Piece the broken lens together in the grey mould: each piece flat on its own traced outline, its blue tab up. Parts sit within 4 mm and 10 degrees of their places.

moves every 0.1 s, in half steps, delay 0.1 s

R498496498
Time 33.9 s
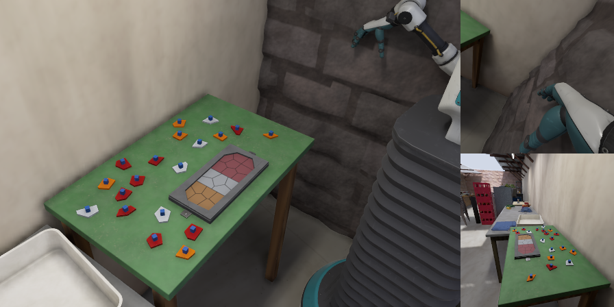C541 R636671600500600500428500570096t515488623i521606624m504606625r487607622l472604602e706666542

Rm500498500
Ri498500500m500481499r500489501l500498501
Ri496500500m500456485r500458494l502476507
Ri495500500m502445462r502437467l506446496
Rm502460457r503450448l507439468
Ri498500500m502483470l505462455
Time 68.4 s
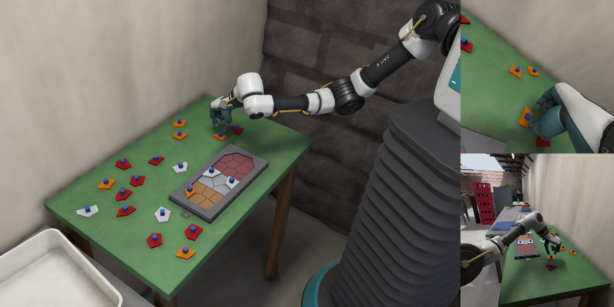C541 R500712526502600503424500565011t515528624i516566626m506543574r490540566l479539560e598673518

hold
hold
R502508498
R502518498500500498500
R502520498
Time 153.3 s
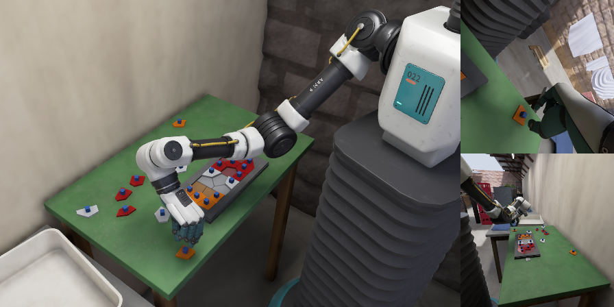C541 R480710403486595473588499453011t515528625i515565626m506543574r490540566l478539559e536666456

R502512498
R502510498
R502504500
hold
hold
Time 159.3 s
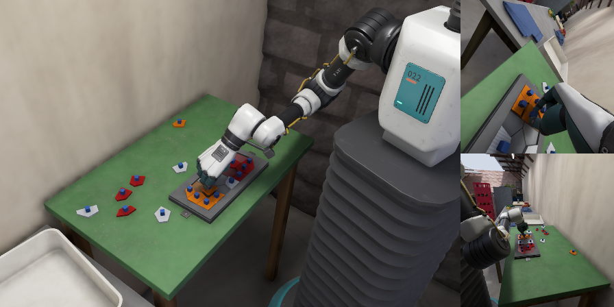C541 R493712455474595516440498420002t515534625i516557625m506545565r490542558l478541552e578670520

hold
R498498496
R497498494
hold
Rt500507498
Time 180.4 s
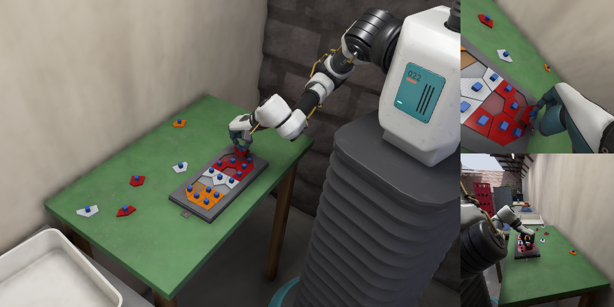C541 R517708495509598515420498560001t515534624i516558625m506544564r490542558l478541552e588660531

R500512496500500500500
R498506496
hold
hold
hold
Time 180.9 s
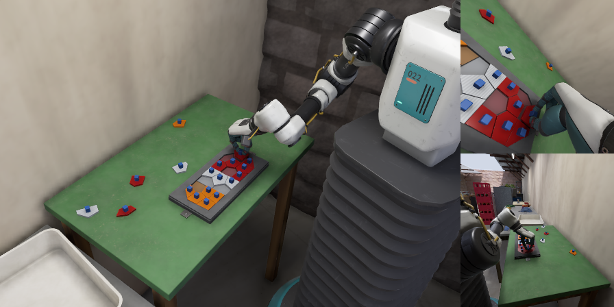C541 R517711495509598516420498560001t515534624i516558625m506544564r490542558l478541552e590663528

hold
hold
R498498496
R497500494
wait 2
Rt502507498r500501499
hold
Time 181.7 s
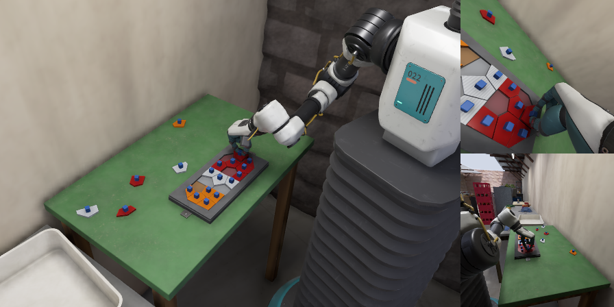C541 R516712494509598515420498560001t515535624i516558625m506544564r490542558l478541552e590664527

hold
R500502498500502500500
R500506498
R500508498
R500506498
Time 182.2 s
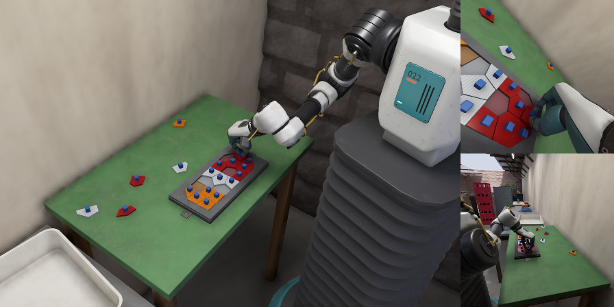C541 R516713494509598515421498561001t516535624i516558625m506544564r490543557l478541552e591664527

R500504496
R500502496
R500502496
hold
hold
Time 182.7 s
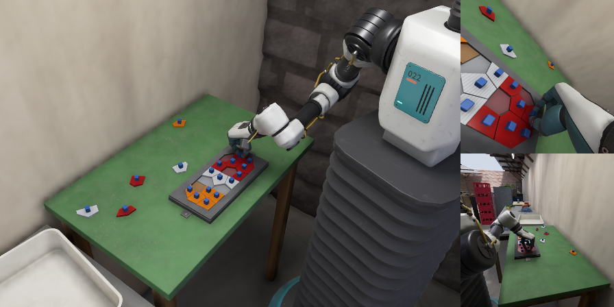C541 R517714494509598515421498561001t516535624i516558625m506544564r490543557l478541552e592665526

hold
Rt500504499i500496499
R500500496t500501500i500499500
Rt500498500i500502500
R500496498t500496500i500504500
R500486498t500494500i499507499m500500502r500499502l500500501
R498474496t500495500m500499505l501498503
R489470493500502502500i499503500r500497504l501497503
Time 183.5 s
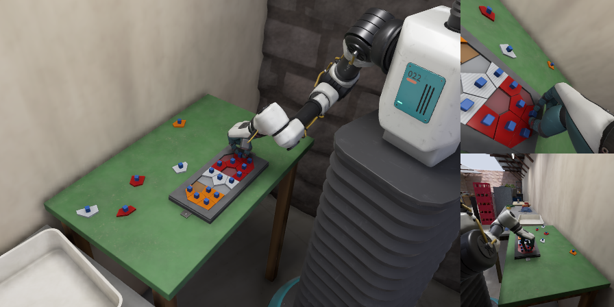C541 R517713494509598515421498561007t516531624i516562625m506544565r490542558l478541552e591665527

R475472492500506500500m500500502r500497504l501498503
R449478486498512500500t499500500m500500502l500500502
R425482480498516500500m500500502r500500502l500500502
R410488476498518500500r500500502
R406494474498518500500m500500502l501500502
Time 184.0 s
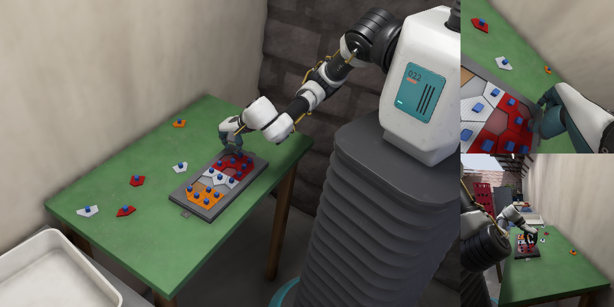C541 R507707492510599513425498567011t515528624i515566626m507543570r490539563l479539557e579666524

R406498476498518502500m500500502r500500502
R406498476500520502500m500500502r500501501
R410496476500518502500m500500502r500501501l500501501
R417496479498516502500m500500502r500501501
R433500482498514502500m500501502
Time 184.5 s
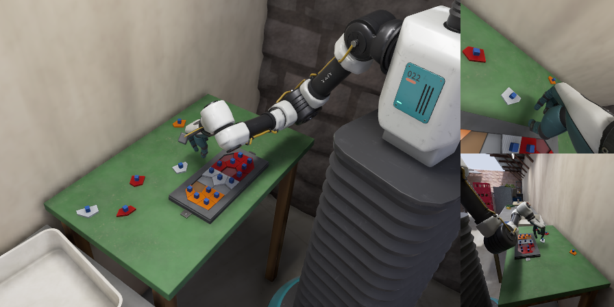C541 R482707486512599510438500579011t515528624i515566626m507543572r490540565l479539559e560674503

R449504488500510502500
R469506491500506502500
R484508495500504502500
R494512498
R500516500
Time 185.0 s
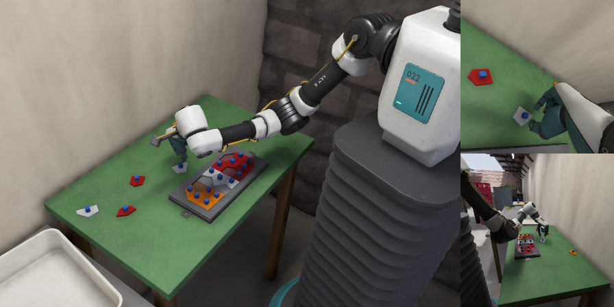C541 R469709483512599508445500583011t515528624i515565625m507544574r490540566l479539559e551674491

R502514498
R502510498
R502504498
hold
hold
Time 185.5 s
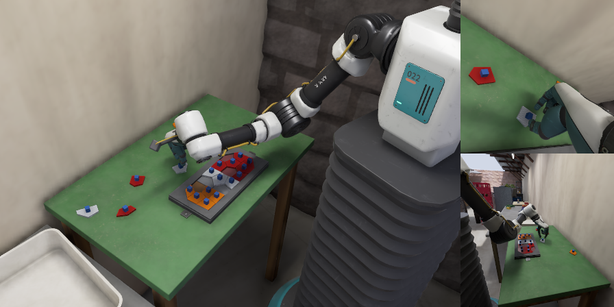C541 R469713483512599508445500584011t515528624i515565625m507544574r490540566l479539559e551675490

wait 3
R502496502
hold
R502496500
hold
R502496498
R502498498
R502508498
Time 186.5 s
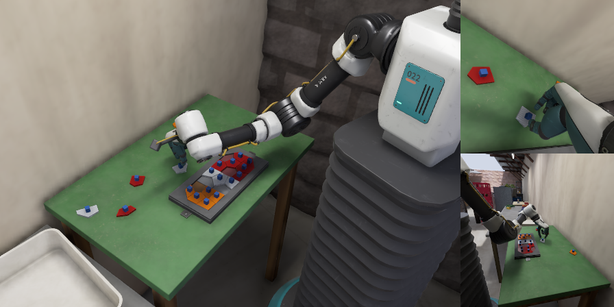C541 R469713484512599508445500584011t515528624i515565625m507544574r490540566l479539559e551675491

R504518498
R504520498502500500500
R502516498t500504500i501495500
R500508498500500500500
R502504498t500504500i501494500
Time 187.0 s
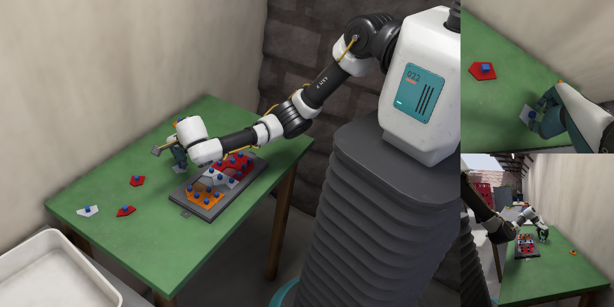C541 R470717483512599508445499584010t515529624i515564626m507544574r490540566l479539559e553676489

Rt500504500i500495500
R502498500t500504500
Rt500504500
Rt501503499i501495498m500500499r500500499
R502494498t501506498i502492497m500500497r500500497l500500497
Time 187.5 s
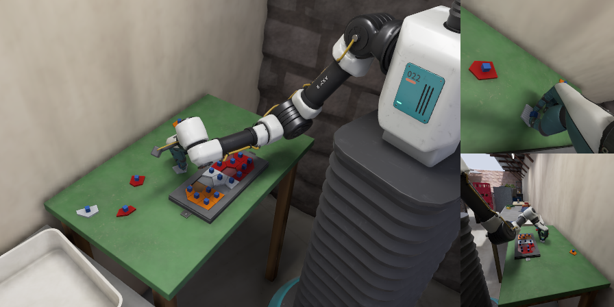C541 R470718483512599508445500584002t515534625i516559626m507544574r490540566l479539559e553676489

R502482498i501492497
R502466498500498500500t500508498i501492498m500500497r500500497
R509450493500490500500i501493498m500500497r500500497l501501498
R515442487500478500500m500500497l501501498
R521450484502470500500t501507498m500500497r500500497l501501498
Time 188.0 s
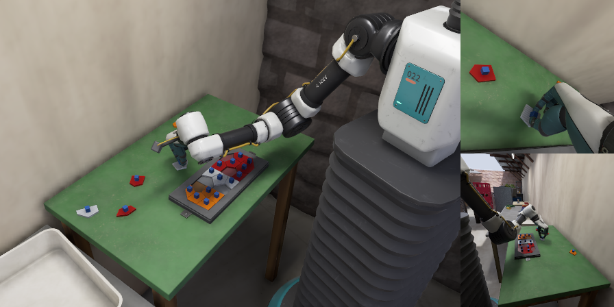C541 R470712483512599508443500582002t515534624i516557626m507544570r490540562l479540556e552675491

R524464482502464500500m500500497l500500498
R524482480500462500500
R524492480500462500500m500500497r500501498l500501498
R526498480500462500500
R524498480500464500500
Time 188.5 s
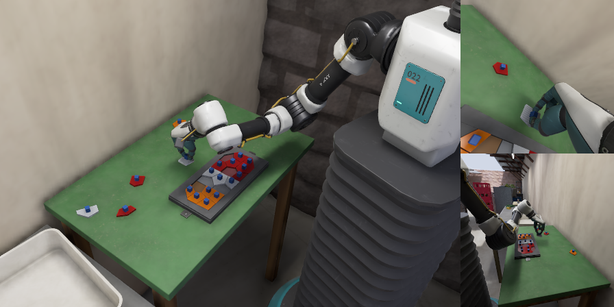C541 R476705479508599512420499560002t515534624i516557626m507544566r490540559l479541553e559676499

R524498480500464500500r499502499
R524498480498462502500
R526498480498462502500
R526496480500462500500
R524498480500462500500
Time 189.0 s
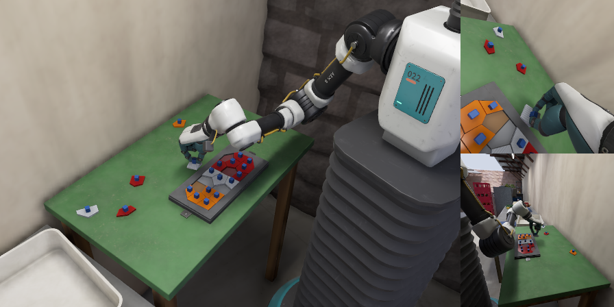C541 R482705474503599514404498529002t515534624i516557625m507544565r490542557l479541552e567674508

R524498480500462500500
R524498480500462500500
R524498478500464500500
R524498480500464500500
R524498480498462500500
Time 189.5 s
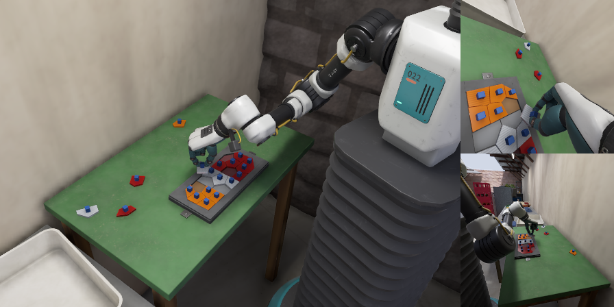C541 R488705469498599514400498495002t515534624i516557625m507544565r490543557l479541552e572670517

R524498480498462500500
R522498480500462500500
R522498480500462500500
R524498480500462500500
R524498478498462500500
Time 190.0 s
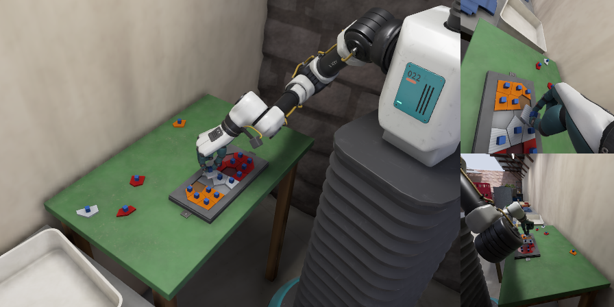C541 R494705465493599513408498461002t515534624i516557625m507544565r490543557l479541552e572660529

R522498478498464500500
R522498478500464500500
R522498480500464500500
R522502482500466500500
R517506483500472500500
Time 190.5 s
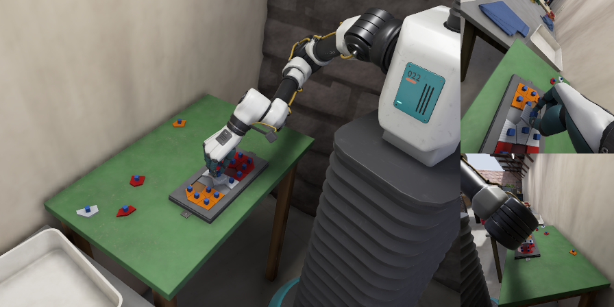C541 R500704460489599509426498432002t515534624i516557625m507544565r490543557l479541552e567647538

R511512487498480500500
R507518491498488500500
R503522492
R500520494
R500518496
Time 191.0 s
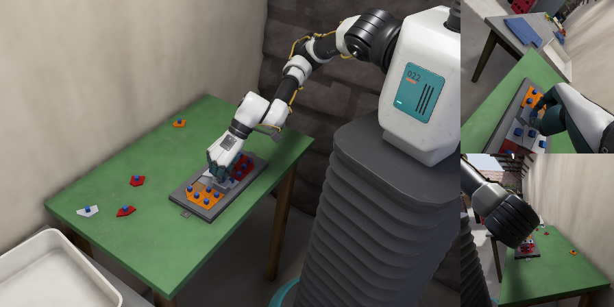C541 R502708458487599506438497421002t515534624i516557625m507544565r490543557l479541552e569649538

R500512496
R500506496
Rt502508498m500501500
hold
hold
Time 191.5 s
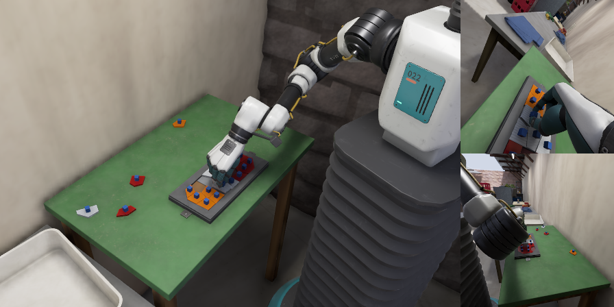C541 R503712458488599506438497421002t515534624i516557626m507544565r490543557l479541552e574654535

hold
hold
R498498496
hold
hold
hold
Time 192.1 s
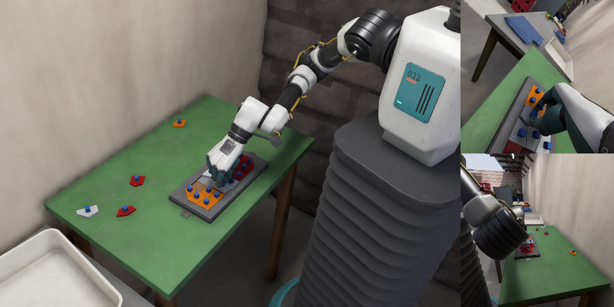C541 R502711458487599506438497421002t516534624i516557626m507545565r490543557l479541552e573654535

R498502496504498498500
R498506496506496499500
R500508496
R500508496
R500508498
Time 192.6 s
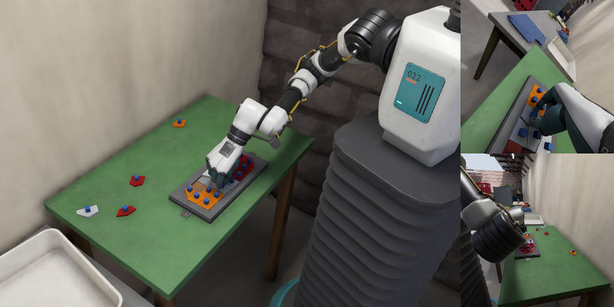C541 R502713457488599508440499420002t516534624i516557626m507545565r490543557l479541552e574657532

R500506498
hold
hold
R500500496t500505498i500495498
Rt500502500i500498500
Rt500499500i500501500
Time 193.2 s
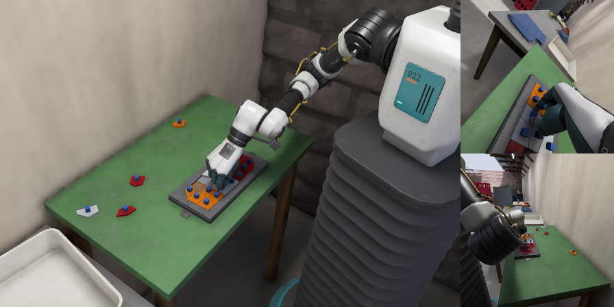C541 R502714457488599508440499420002t516534624i516557625m507545565r490543557l479541552e576659531

R500496498t500497500i500503500
R500486498t501497500i500504500
R498472498500500498500t501500500i501500500
R486466499498504498500t500497500i499505500m500499503r500499502l500499502
R470470502496512496500i499505500m500498504r500498504l500499504
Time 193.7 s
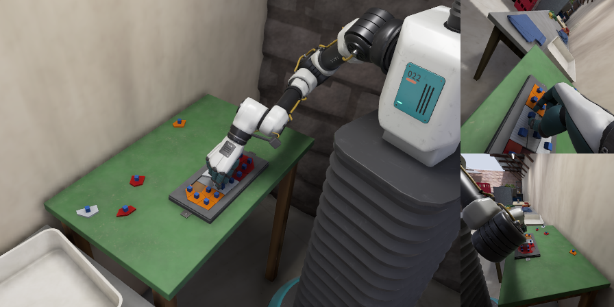C541 R502712458488599508439500420007t516531624i516560626m507545565r490543557l479541552e573655534

R445476506495522494500m500500503r500498504
R425480510493532491500m499500502r501498504l500500503
R415488511491536489500m499500502r500499503
R413494513489536491500r500500502l500500502
R415498513489536493500m500500502r500500502
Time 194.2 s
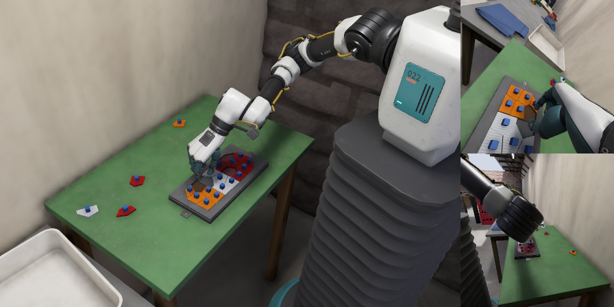C541 R487706460497600504424500435011t516528624i515565626m506544569r490539563l478540557e560649534

R415498513489538493500m500500502r500500502
R417498513489536493500m500500502
R417498513486536495500m500500502r500501501l501499502
R416498515486536497500m500500502
R416498515488536497500m500500502l500499501
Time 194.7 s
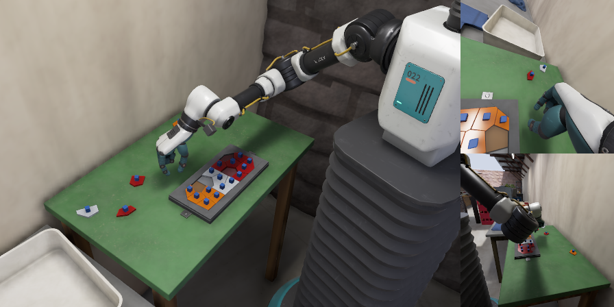C541 R465706464504600492407501464011t515528624i515566626m506543572r490540565l478540559e552657522

R418496515488536499500
R421496514488536499500
R431500512488532501500l501500500
R445504510490526501500
R463510507494518501500
